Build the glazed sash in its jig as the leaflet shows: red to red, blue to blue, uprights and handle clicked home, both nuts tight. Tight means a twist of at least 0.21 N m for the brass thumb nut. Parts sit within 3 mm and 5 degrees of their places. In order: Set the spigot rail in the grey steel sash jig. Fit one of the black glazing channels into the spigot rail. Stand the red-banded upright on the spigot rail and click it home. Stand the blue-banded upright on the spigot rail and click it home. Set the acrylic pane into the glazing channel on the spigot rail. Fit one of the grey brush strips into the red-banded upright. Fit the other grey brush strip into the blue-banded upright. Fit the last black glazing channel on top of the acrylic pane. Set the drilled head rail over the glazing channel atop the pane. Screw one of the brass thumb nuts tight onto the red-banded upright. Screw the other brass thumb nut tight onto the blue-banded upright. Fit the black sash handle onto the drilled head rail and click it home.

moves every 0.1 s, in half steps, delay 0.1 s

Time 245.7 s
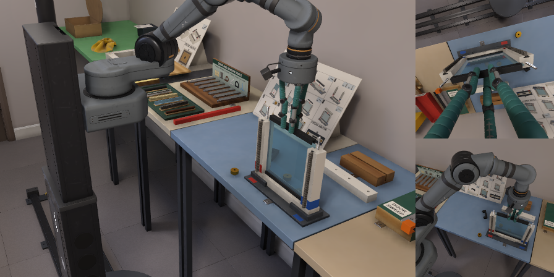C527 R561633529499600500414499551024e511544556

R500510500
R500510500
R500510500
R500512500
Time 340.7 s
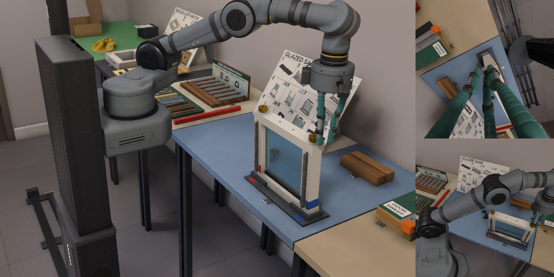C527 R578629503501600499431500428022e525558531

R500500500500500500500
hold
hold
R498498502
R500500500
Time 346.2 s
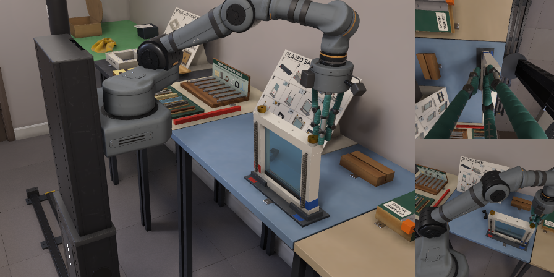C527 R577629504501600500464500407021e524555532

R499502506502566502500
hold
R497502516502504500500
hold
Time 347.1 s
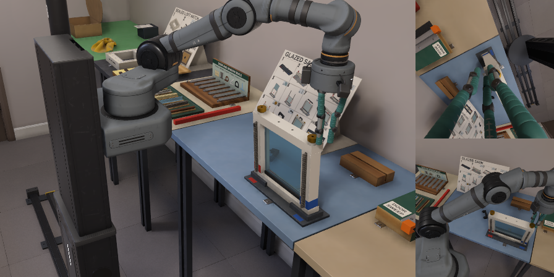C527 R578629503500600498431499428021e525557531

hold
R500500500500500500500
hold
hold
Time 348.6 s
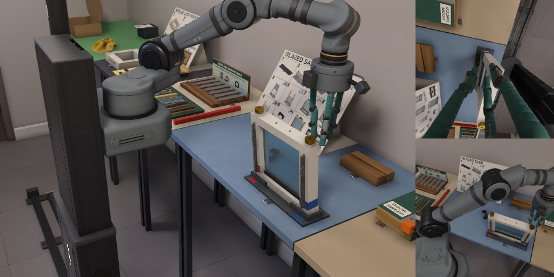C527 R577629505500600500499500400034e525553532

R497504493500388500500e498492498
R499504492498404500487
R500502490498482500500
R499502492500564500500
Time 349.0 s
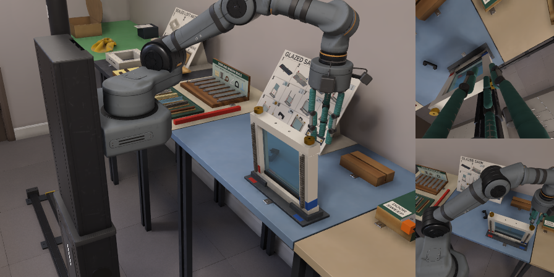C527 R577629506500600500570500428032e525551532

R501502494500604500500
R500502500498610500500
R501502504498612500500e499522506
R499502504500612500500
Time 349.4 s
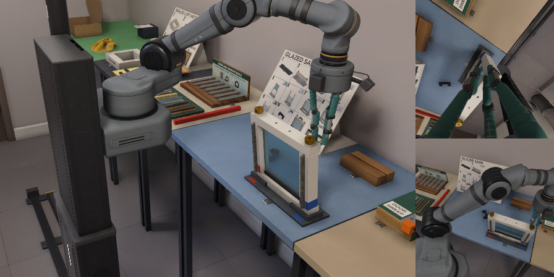C527 R577629504500600500515500401021e525552532

R500502500500612500500
R500502500500604500500
R499504506502564500500
R497504514502524500500
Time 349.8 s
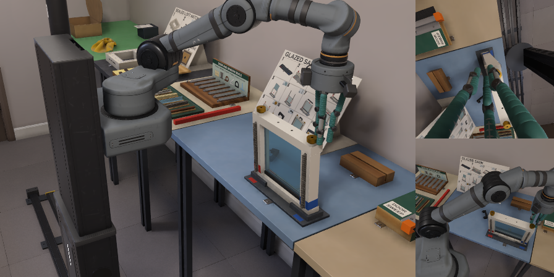C527 R578629503500600499439500421022e524556532

R497502514
hold
hold
R500500502500500500500
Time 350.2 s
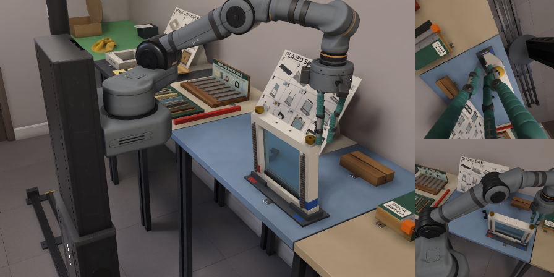C527 R578629504501600499431500428021e524557532

hold
hold
hold
hold
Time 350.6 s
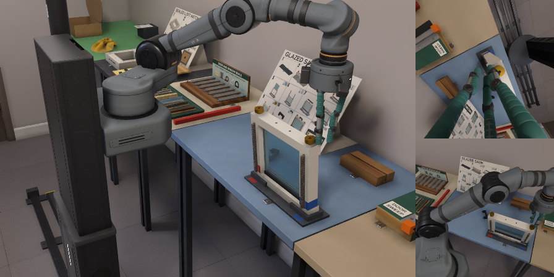C527 R578629504501600498431500428021e524557532

R497500506502454502513
R497502508502406502500
R499502506502390500500
R500502500500390500500
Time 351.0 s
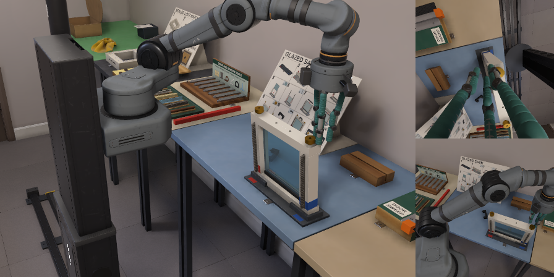C527 R577629505500600500458500409028e524555532

R499504496500390500500
R497504493500390500500
R498504491500388500500e498496498
R499502492498404500466
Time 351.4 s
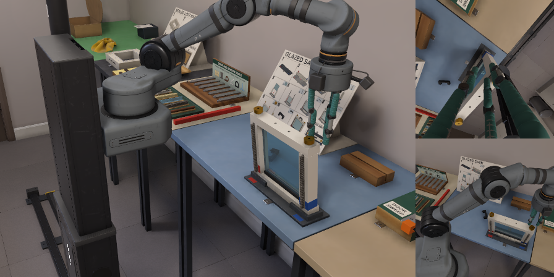C527 R577629506500600501538501408034e524551532

R500502490498480500500
R500502490498564500500
R499502494500604500500
R498502500500610500500
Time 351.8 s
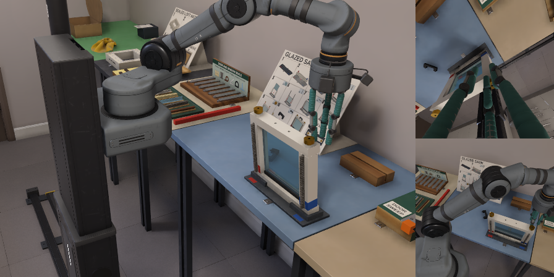C527 R577629505500600500553500415033e524551532

R499502504500610500500
R501502504498610502500
R500502502500612502500e501522504
R500502502500604500500
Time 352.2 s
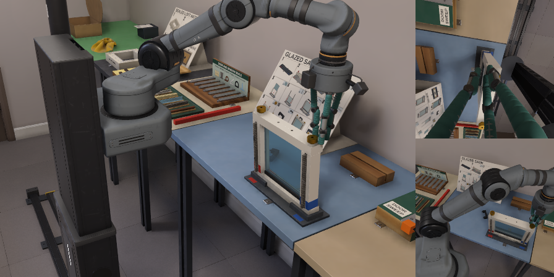C527 R577629505500600500474500403016e524554532

R500500502500564500500
R500500502500522500500
hold
hold
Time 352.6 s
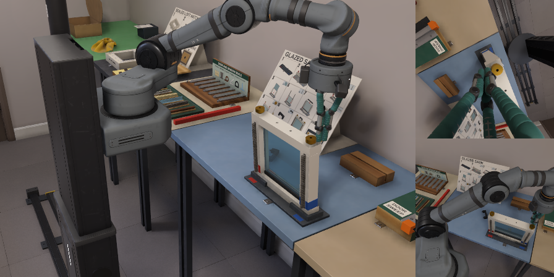C527 R577629505500600500431500428002e524557532

hold
hold
R500498500
hold
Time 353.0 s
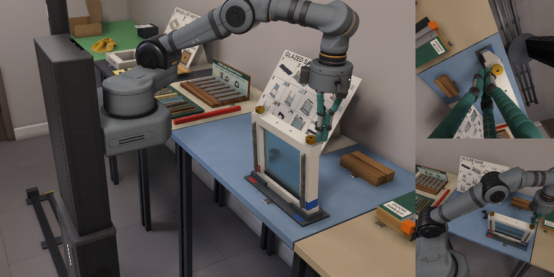C527 R577629505500600500431500428002e524557532

hold
R498500500
hold
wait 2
R500500498500454500532
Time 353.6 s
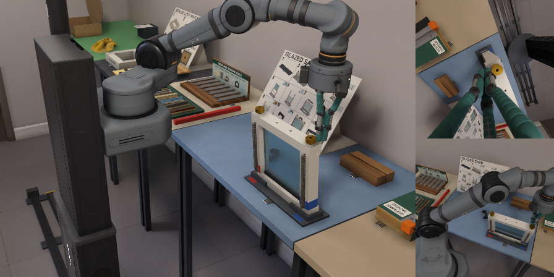C527 R577629505500600500431500428002e524556532

R500500498500408500500
R500500500500392500500
R500500500500390500500
R500498500500390500500
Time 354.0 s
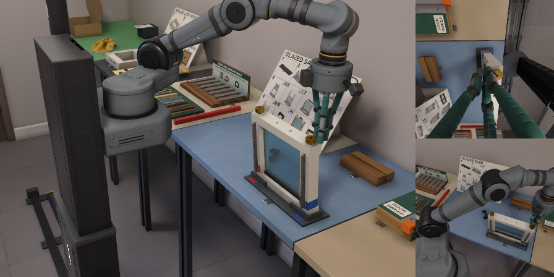C527 R577629505500600500478500402014e524554532

R498500500500390500500
R498500500500390498500e500492498
R499500494500404498466
R499500486498480500500
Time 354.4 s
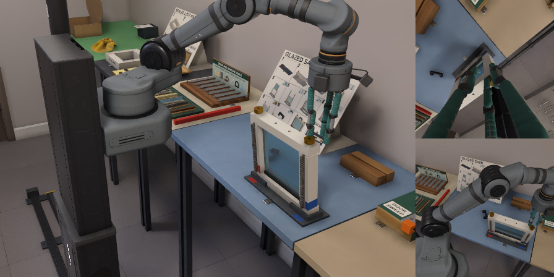C527 R577629507500600501557501418034e524551532

R499502484498564500500
R501500494500604500500
R500500502500610500500
R501500504500610500500
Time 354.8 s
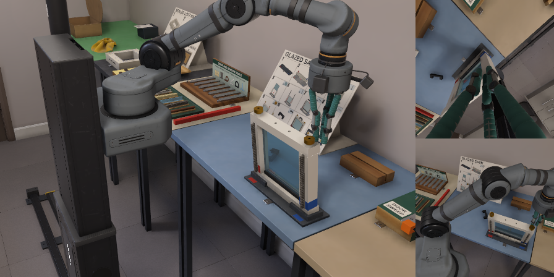C527 R577629504500600500534500406009e524551532

R500502500500610500500e500520502
R498500498500610502500
R500500502500604502500
R502500500500564500500
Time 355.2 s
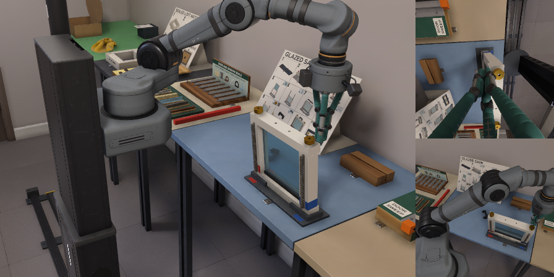C527 R577629505500600500454500411002e524555532

R500500500500522500500
hold
hold
R500502502500454500532
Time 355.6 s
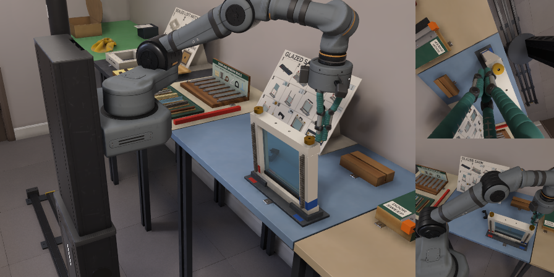C527 R577629505500600500431500428002e524556532

R502500502500408500500
R502498500500390500500
R500500498500390498500e498492500
R500500500500390498500
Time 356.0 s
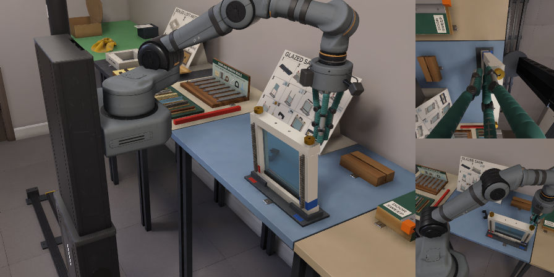C527 R577629505500600500478500402015e524553532

R498500500500390500500
R498502498500390500500
R501500494500406500466
R498502487498482500500
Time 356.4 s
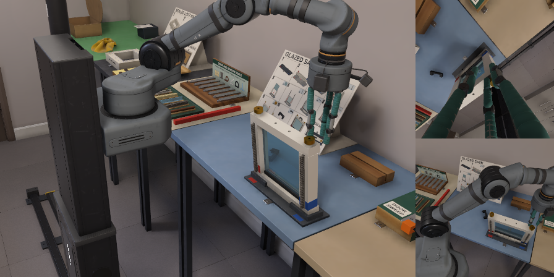C527 R577629507500600501557501418034e524551532

R500502488498564500500
R499500496500602500500
R502500502500610500500e500520502
R500500502500610500500
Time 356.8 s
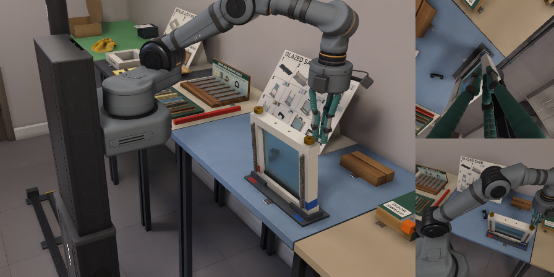C527 R577629505500600500535500406009e524551532

R500500500500610500500
R500500498500610500500
R500500500500604502500
R500500502500564502500
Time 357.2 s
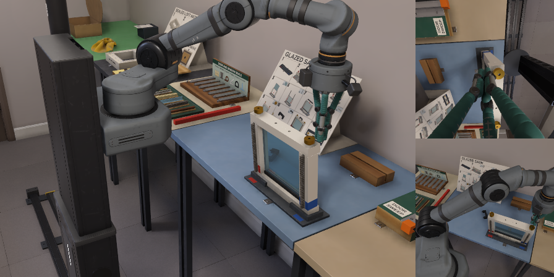C527 R577629505500600500454500411002e524555532

R500502500500522500500
R500502500500504500500
R500500500
hold
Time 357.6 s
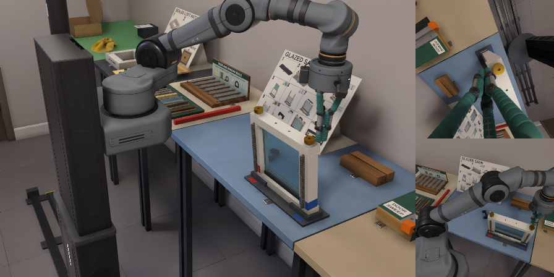C527 R577629505500600500431500428002e524556532

R500496500
R500478500
R500462500500496500540
R500466500500482500540
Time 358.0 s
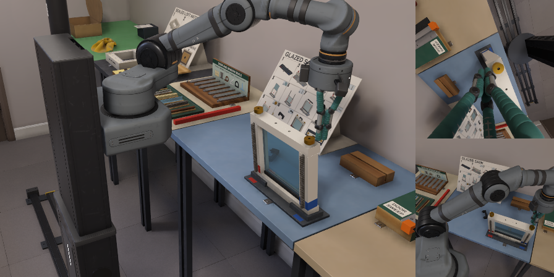C527 R577627505500600500431500428002e524555532

R500480500500464498540
R498490500500444498538
R494496497498430498500e489494502
R494500497498416498500
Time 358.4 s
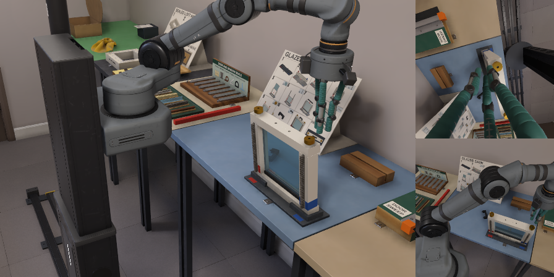C527 R577622505501600500451500413022e523551532

R496500499498408498500
R496500497498404498500
R494502497500402498500
R494502499500402498500
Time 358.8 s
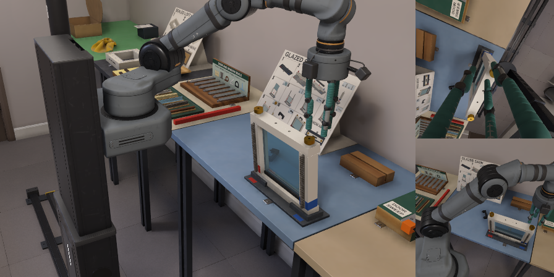C527 R576622504503600500516499401044e521548532

R494500497499404496500
R494500499497404495500
R492500499497404495500
R494502499496402497500e494496501
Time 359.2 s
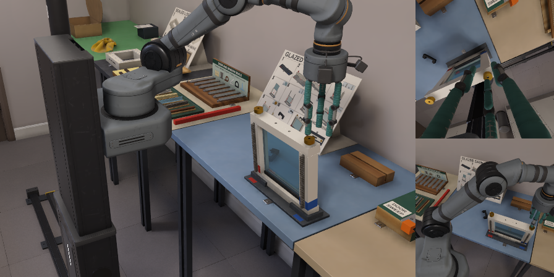C527 R574622504505600501578497437044e519545532

R496500497496402497500
R494500497497404495500
R494502497495404495500
R494500497495404495500
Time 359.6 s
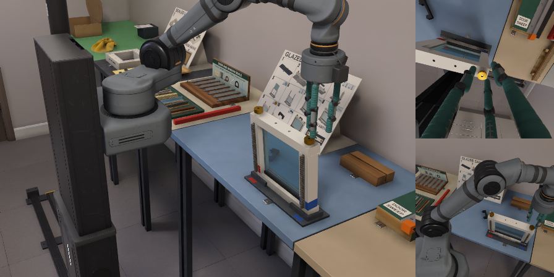C527 R573622504506600502600494505044e518543532

R494500499495404495500
R494500499495402495500
R494500497493402495500e494498499
R494502497493404495500
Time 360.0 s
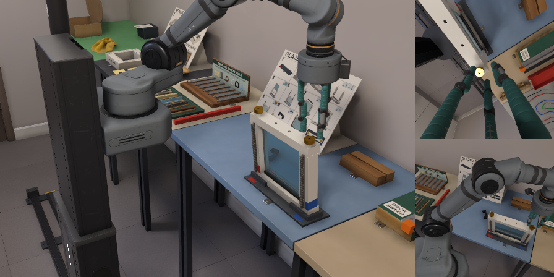C527 R572622503508600503570492571044e516540531

R494502497493404495500
R494500497493404495500
R494500497493404495500
R496500499491402494500
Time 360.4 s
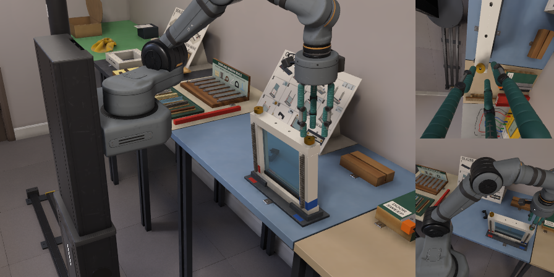C527 R571623503510599504506496600044e514539531

R494500499491404494500
R494502499491404494500
R494500497491404492500e492498499
R494500497491408492500
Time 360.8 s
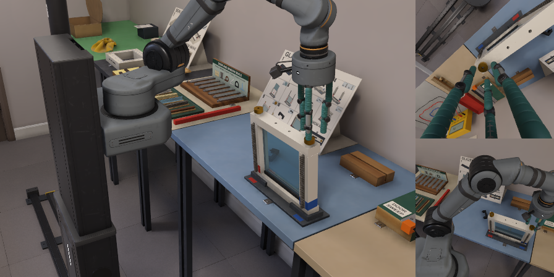C527 R569623502511599505438503578044e513537531

R494500497491414494500
R496500499493426495500
R498502500495440495500
R498500500496460497500
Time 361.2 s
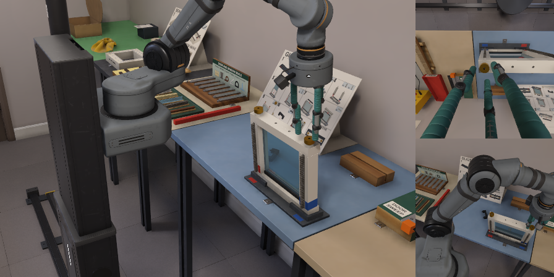C527 R568623502512599506404511525044e512537530

R498500500496476499500
R498500500498488500500
hold
hold
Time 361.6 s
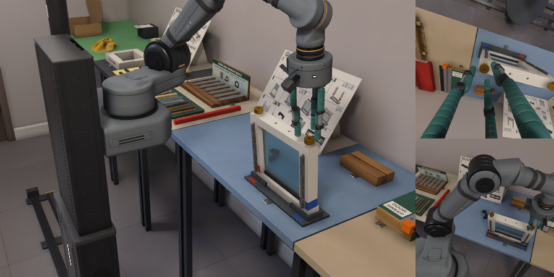C527 R568623502513599506401512503044e512536530

hold
R502512498500500500496
R502524498
R502526498502500500500
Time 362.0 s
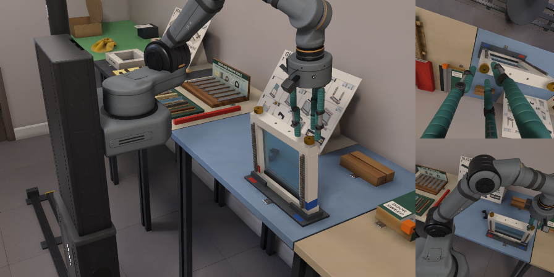C527 R568624501513599507401512503043e512536530

R502522498
R500514498
hold
hold
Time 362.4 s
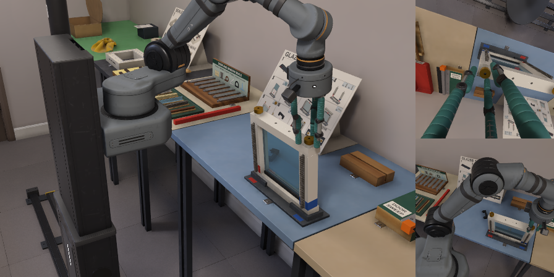C527 R569628501512599508401512503040e513538529

R500500500500500500460
hold
hold
hold
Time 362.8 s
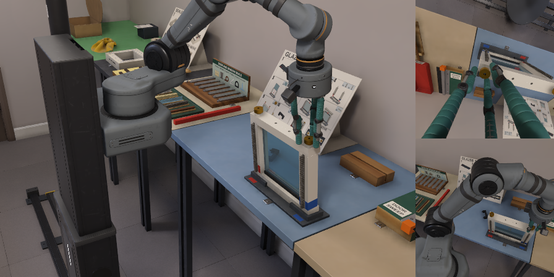C527 R568629501512599508401512503033e513538529

hold
hold
hold
hold
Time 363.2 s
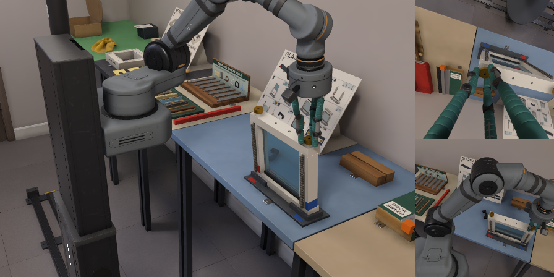C527 R569629501512599508401512503026e513538529

hold
hold
R502498500
R506498501498500502500
R508498503497500504500
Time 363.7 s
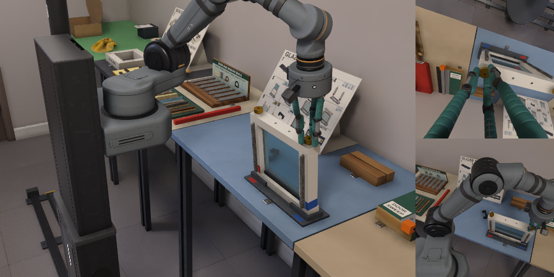C527 R569629501512599508401512503025e513538529

R509498504497500504500
R509498504497500504500
R509498504497500504500
R509498504497500504500
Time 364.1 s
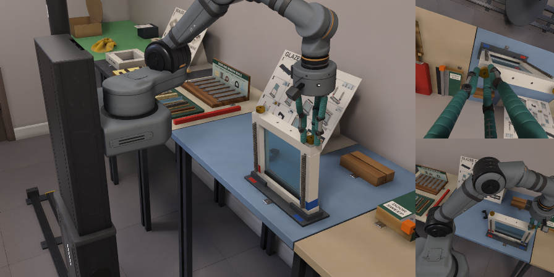C527 R571628502509599506400509503025e516539529

R509498504497500504500
R509498504497500504500
R509498504497500504500
R509498506497500504500
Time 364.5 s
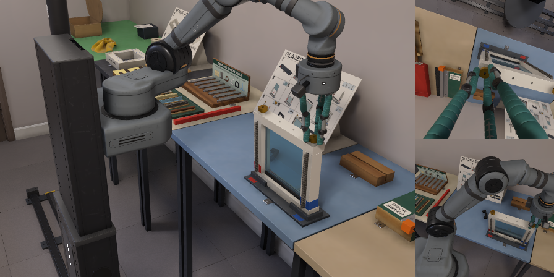C527 R573628504506600504400506503025e519540530

R507498505497500504500
R507498505497500504500
R507498505497500504500
R509498506497500504500
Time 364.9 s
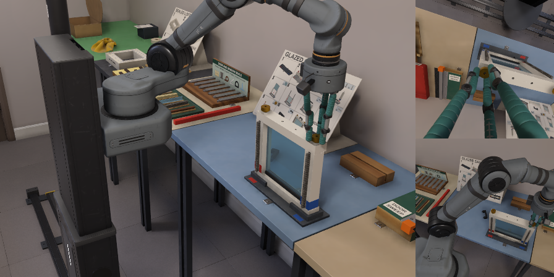C527 R574628505503600502400503503025e521541530

R509498506497500504500
R507498505
R502498502498500500500
hold
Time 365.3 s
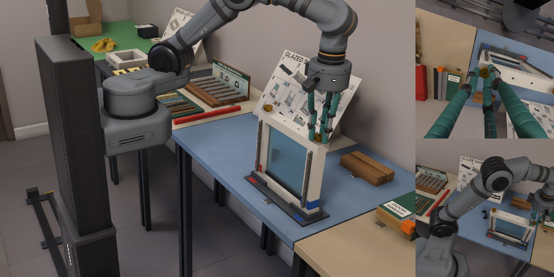C527 R576629506500600500400500503025e524542531

hold
hold
hold
R500498500500546500506e500510502
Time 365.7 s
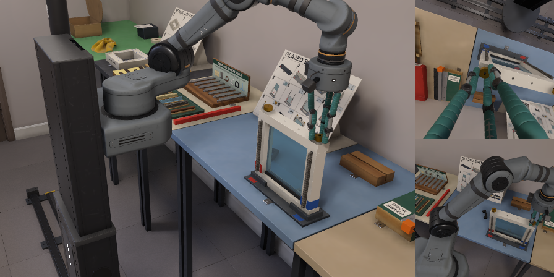C527 R576629506500600500400500503025e524542531

R500498500500590500500
R500498500500606500500
R500498500500608500500
R500498500500608500500
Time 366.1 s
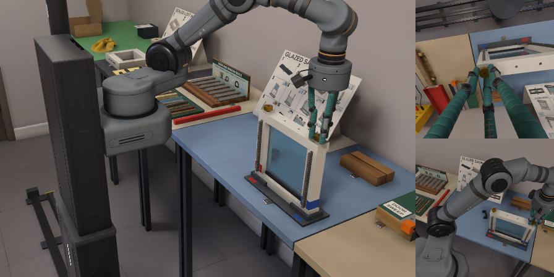C527 R576629506500600500415500553026e524544531

R500498500500608500500e502514500
R500498500500608500500
R498498500500608500500
R498498500500610500500
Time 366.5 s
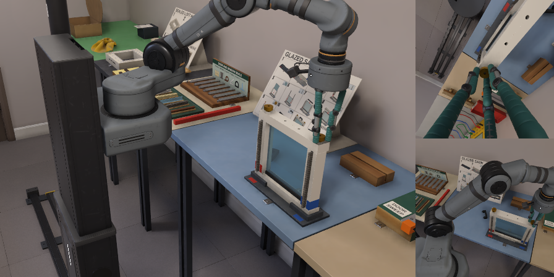C527 R577629506500600500480500598026e524547532

R500500500500464500500
hold
hold
hold
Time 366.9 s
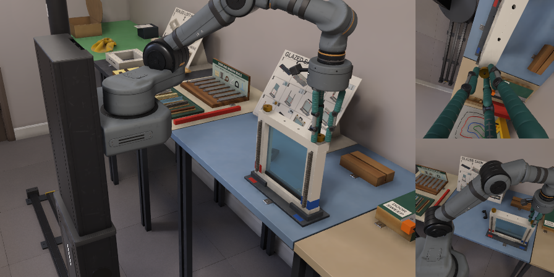C527 R577629506500600500487500599026e524546532

hold
R500500498500500500514
hold
hold
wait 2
